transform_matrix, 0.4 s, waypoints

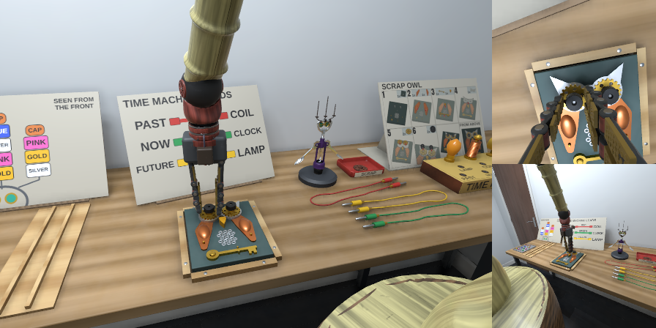R 604 -33 61, 0 -1 -100, -44 -90 1, 32. Base. Camera 63 215 463, 75 -49 -45, -54 -84 1
matrix: 0.897 -0.441 -0.001 0.604 -0.441 -0.897 -0.005 -0.033 0.002 0.005 -1.000 0.061; gripper: 0.032
base: 0.000 0.000 0.000

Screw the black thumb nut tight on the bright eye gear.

matrix: 0.872 -0.490 0.003 0.604 -0.490 -0.872 -0.005 -0.034 0.005 0.003 -1.000 0.060; gripper: 0.017
